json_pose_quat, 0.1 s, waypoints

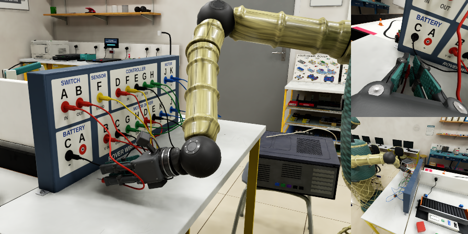R 675 307 906, 94 7 -32, 8 -100 0, 12. Camera 225 888 1233, 42 -87 -25, -90 -44 1
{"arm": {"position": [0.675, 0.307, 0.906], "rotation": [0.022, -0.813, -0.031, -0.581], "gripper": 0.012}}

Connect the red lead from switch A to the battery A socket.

{"arm": {"position": [0.649, 0.293, 0.935], "rotation": [0.024, -0.812, -0.035, -0.582], "gripper": 0.000}}
